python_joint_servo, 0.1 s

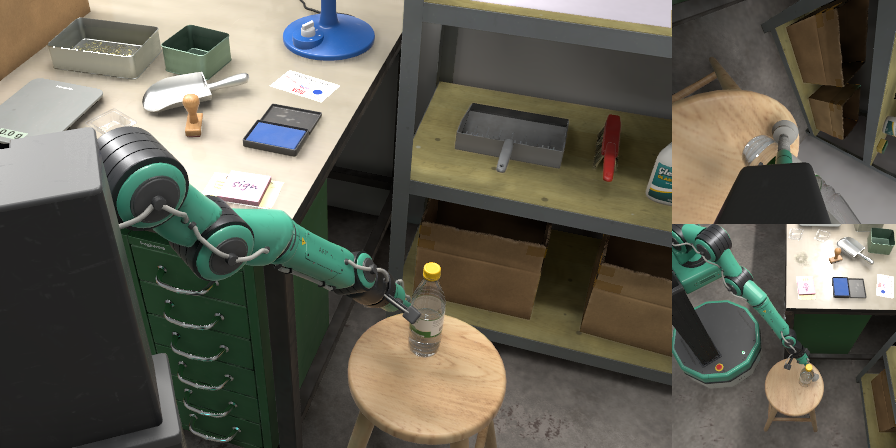R joints 70 76 60 1 -44 5 -55, 269 -612 476, 17 -61 -78, 41 -67 62, 40. Torso joints 555. Camera -623 -161 1571, 72 -22 -66, -29 -96 0
arm.servo_j([1.219, 1.327, 1.052, 0.023, -0.760, 0.079, -0.967])
arm.gripper.move(0.040)
torso.move(0.555)

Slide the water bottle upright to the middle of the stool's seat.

arm.servo_j([1.219, 1.315, 1.084, 0.008, -1.111, 0.114, -0.564])
